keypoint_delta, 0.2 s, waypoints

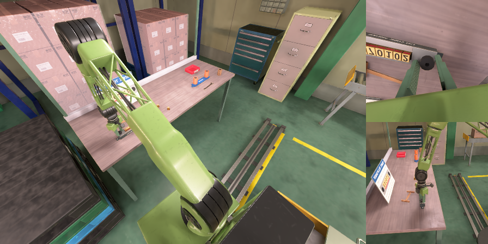R -472 842 669, 0 100 0, -26 0 -97, 37. Base. Camera 886, 0 73 68, 100 0 0

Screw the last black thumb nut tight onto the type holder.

R500500500496500484504500515 B500500500
